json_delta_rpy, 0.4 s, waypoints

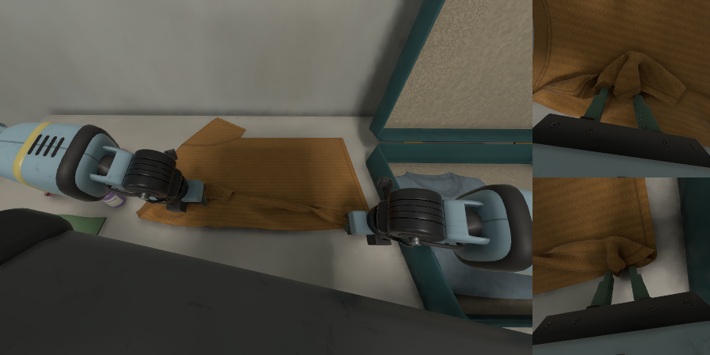R 402 -188 24, 25 4 -97, 19 -98 1, 28. L 384 267 33, 23 5 -97, 20 -98 0, 46. Base. Head 11 54. Camera 188 14 493, 57 12 -81, 20 -98 0

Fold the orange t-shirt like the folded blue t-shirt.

{"right": {"position": {"x": 0.0, "y": -0.1, "z": 0.0}, "grip": 0.18}, "left": {"position": {"x": 0.0, "y": -0.1, "z": 0.2}, "rotation": {"roll": 0.0, "pitch": 0.0, "yaw": 0.2}, "grip": 0.33}, "base": {"forward": 0.1, "left": -0.1, "turn_left": 0.0}, "head": {"pan": -0.1, "tilt": -0.1}}
